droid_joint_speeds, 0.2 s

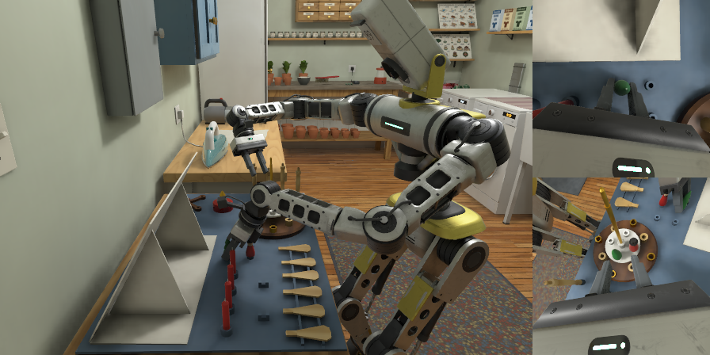R joints 71 70 -71 94 -55 85 -82, 408 -269 160, -14 65 -75, 98 22 0, 35. L joints 56 7 -63 70 -139 68 20, 574 -40 26, 41 -28 -87, -57 -82 0, 24. Torso joints 369. Base. Camera 768 796 562, -32 -88 -35, -94 34 0

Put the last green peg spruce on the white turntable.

[0.00, 0.00, 0.00, 0.00, 0.00, 0.00, 0.00, 0.69, 0.04, 0.01, 0.02, 0.05, 0.03, 0.07, 0.01, 1.00, 0.000, 0.000, 0.000, 0.00]
